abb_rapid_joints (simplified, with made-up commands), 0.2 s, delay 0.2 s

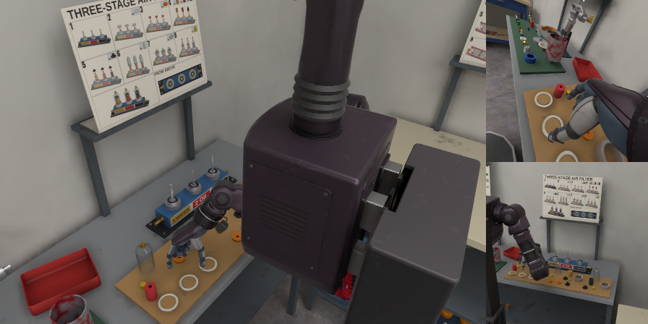R joints -5 24 -21 111 44 -62 -8, 349 -55 93, -18 25 -95, 80 60 1, 45, tips 13 -1 105, 13 79 105, 5 36 62, -8 34 56, -18 33 50. Torso joints 851. Base. Camera -91 410 852, 42 -70 -58, -85 -53 2
MoveAbsJ [-4.8,23.9,-21.1,110.9,43.7,-62.3,-8.4], v10, fine, tool0;
g_MoveTo 45.4;
Set_thumb [12.8,-0.5,104.5];
Set_index [13.1,78.7,105.2];
Set_middle [5.5,36.4,62.3];
Set_ring [-8.5,33.6,55.5];
Set_little [-17.6,32.6,50.5];
Set_torso [850.7];
Set_base [0.0,0.0,0.0];

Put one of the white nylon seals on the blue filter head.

MoveAbsJ [-4.3,22.6,-23.5,100.1,46.3,-54.4,-16.2], v300, fine, tool0;
g_MoveTo 22.8;
Set_thumb [13.7,19.7,104.2];
Set_index [14.0,58.1,104.9];
Set_middle [5.5,36.4,60.0];
Set_ring [-8.5,33.6,53.2];
Set_little [-17.7,32.6,48.1];
Set_base [0.1,0.0,0.0];
